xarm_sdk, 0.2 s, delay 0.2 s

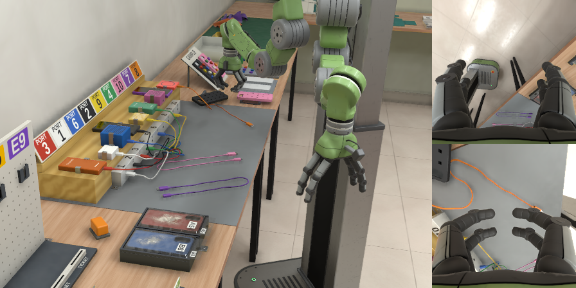R 142 -535 126, -1 -1 -100, -73 68 0, 26, tips 18 -21 130, 18 21 131, -18 21 131, -18 -21 131. L 249 577 255, 0 0 -100, 100 10 0, 126, tips 18 74 147, 18 -74 147, -18 -74 147, -18 74 147. Base. Camera 865 1637 893, -27 -87 -41, -96 28 3
right.set_servo_cartesian([142.2, -535.2, 126.3, 179.9, -0.7, -132.7])
right.set_gripper_position(175)
right.move_thumb(18.2, -20.9, 130.4)
right.move_index(18.4, 21.0, 130.5)
right.move_middle(-18.4, 21.2, 130.6)
right.move_ring(-18.4, -20.9, 130.7)
left.set_servo_cartesian([249.1, 577.5, 255.5, 180.0, 0.0, 95.7])
left.set_gripper_position(850)
left.move_thumb(18.4, 74.0, 146.6)
left.move_index(18.4, -74.1, 146.5)
left.move_middle(-18.4, -74.1, 146.5)
left.move_ring(-18.4, 74.1, 146.5)
base.move(0.0, 0.0, 0.0)

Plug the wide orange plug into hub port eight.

right.set_servo_cartesian([112.9, -482.3, 111.1, 179.5, -0.4, -102.0])
right.set_gripper_position(174)
right.move_thumb(18.2, -21.1, 130.4)
right.move_index(18.4, 21.1, 130.5)
right.move_middle(-18.4, 21.3, 130.5)
right.move_ring(-18.4, -20.6, 130.7)
left.set_servo_cartesian([249.1, 577.5, 255.4, 180.0, 0.0, 95.7])
base.move(0.2, -0.2, 0.0)
